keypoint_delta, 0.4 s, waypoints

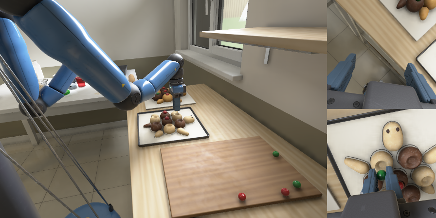R 43 383 822, 0 100 0, 16 0 -99, 19. L -310 286 972, 35 85 39, 74 0 -67, 94. Base. Camera 459, -3 43 90, 100 6 0

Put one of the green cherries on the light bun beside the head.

R500520499501501496500501505 L500500500 B500500500
